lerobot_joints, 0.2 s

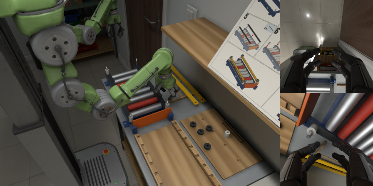R joints -8 -5 28 93 138 132 17, 501 -109 90, 18 13 -97, -58 82 0, 31, tips 18 -23 146, 18 24 147, -18 23 147, -18 -23 146. L joints 40 6 44 67 72 -162 -148, 433 493 151, 0 0 -100, 100 -1 0, 31, tips 18 23 147, 18 -23 147, -18 -23 147, -18 23 147. Torso joints 774. Base. Camera 118 -758 799, 25 69 -68, 92 -39 -5
{"right_j1.pos": -8.2, "right_j2.pos": -4.5, "right_j3.pos": 28.2, "right_j4.pos": 92.7, "right_j5.pos": 138.1, "right_j6.pos": 132.0, "right_j7.pos": 16.8, "right_grip.pos": 25, "right_thumb_x.pos": 17.9, "right_thumb_y.pos": -23.3, "right_thumb_z.pos": 146.5, "right_index_x.pos": 18.4, "right_index_y.pos": 23.6, "right_index_z.pos": 146.8, "right_middle_x.pos": -18.4, "right_middle_y.pos": 23.1, "right_middle_z.pos": 146.5, "right_ring_x.pos": -18.4, "right_ring_y.pos": -23.0, "right_ring_z.pos": 146.3, "left_j1.pos": 39.9, "left_j2.pos": 6.4, "left_j3.pos": 44.0, "left_j4.pos": 67.2, "left_j5.pos": 72.5, "left_j6.pos": -162.2, "left_j7.pos": -147.7, "left_grip.pos": 24, "left_thumb_x.pos": 18.4, "left_thumb_y.pos": 23.2, "left_thumb_z.pos": 146.7, "left_index_x.pos": 18.4, "left_index_y.pos": -23.5, "left_index_z.pos": 146.8, "left_middle_x.pos": -18.4, "left_middle_y.pos": -23.0, "left_middle_z.pos": 146.9, "left_ring_x.pos": -18.4, "left_ring_y.pos": 23.3, "left_ring_z.pos": 146.8, "t1.pos": 773.6, "forward.pos": 0.0, "left.pos": 0.0, "turn_left.pos": 0.0}

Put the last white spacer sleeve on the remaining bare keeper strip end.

{"right_j1.pos": -1.9, "right_j2.pos": -0.7, "right_j3.pos": 26.1, "right_j4.pos": 89.3, "right_j5.pos": 139.9, "right_j6.pos": 128.7, "right_j7.pos": 18.4, "right_grip.pos": 25, "right_thumb_x.pos": 17.9, "right_thumb_y.pos": -23.9, "right_thumb_z.pos": 146.5, "right_index_x.pos": 18.4, "right_index_y.pos": 23.7, "right_index_z.pos": 146.8, "right_middle_x.pos": -18.4, "right_middle_y.pos": 22.8, "right_middle_z.pos": 147.0, "right_ring_x.pos": -18.4, "right_ring_y.pos": -22.3, "right_ring_z.pos": 146.8, "left_j1.pos": 39.9, "left_j2.pos": 6.4, "left_j3.pos": 44.1, "left_j4.pos": 67.2, "left_j5.pos": 72.5, "left_j6.pos": -162.2, "left_j7.pos": -147.7, "left_grip.pos": 24, "left_thumb_x.pos": 18.4, "left_thumb_y.pos": 23.5, "left_thumb_z.pos": 146.7, "left_index_x.pos": 18.4, "left_index_y.pos": -22.9, "left_index_z.pos": 146.7, "left_middle_x.pos": -18.4, "left_middle_y.pos": -23.1, "left_middle_z.pos": 146.8, "left_ring_x.pos": -18.4, "left_ring_y.pos": 23.4, "left_ring_z.pos": 146.7, "t1.pos": 773.6, "forward.pos": 0.0, "left.pos": 0.0, "turn_left.pos": 0.0}
